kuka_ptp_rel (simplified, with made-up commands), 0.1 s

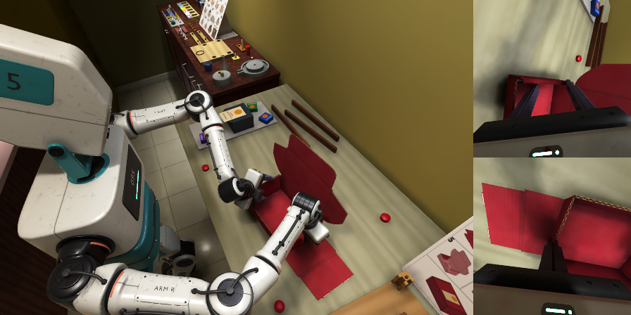R joints 84 22 -96 64 85 -71 22, 613 -134 17, 17 7 -98, -37 93 1, 2. L joints 96 3 -113 92 62 -95 42, 526 69 67, 53 42 -74, 57 47 67, 71. Torso joints 371. Base. Camera 382 -484 874, 6 67 -74, 97 -21 -11

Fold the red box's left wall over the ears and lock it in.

R: PTP_REL {A1 -0.13, A2 0.21, A3 -0.10, A4 0.45, A5 -0.23, A6 0.26, A7 0.31}
R: GRIP(0.0)
L: PTP_REL {A1 0.05, A2 -0.52, A3 0.31, A4 -0.34, A5 0.36, A6 -1.33, A7 -1.17}
L: GRIP(69.6)
SET_torso({t1 2.7})
